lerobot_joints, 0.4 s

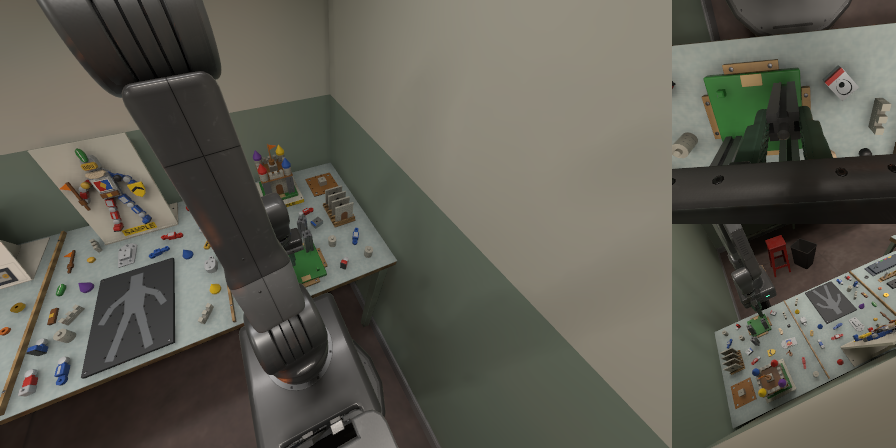R joints -7 25 134 -1 21 9, 288 -38 120, 0 -1 -100, 0 100 -1, 27. Torso joints 487. Base. Camera -99 -30 743, 58 -25 -77, -39 -92 0
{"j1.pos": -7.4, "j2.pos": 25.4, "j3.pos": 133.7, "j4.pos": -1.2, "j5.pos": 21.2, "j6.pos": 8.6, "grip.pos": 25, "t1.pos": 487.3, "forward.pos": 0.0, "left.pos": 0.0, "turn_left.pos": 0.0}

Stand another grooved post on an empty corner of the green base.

{"j1.pos": -7.4, "j2.pos": 29.8, "j3.pos": 134.5, "j4.pos": -2.0, "j5.pos": 16.0, "j6.pos": 9.6, "grip.pos": 14, "t1.pos": 487.3, "forward.pos": 0.1, "left.pos": 0.0, "turn_left.pos": 0.0}
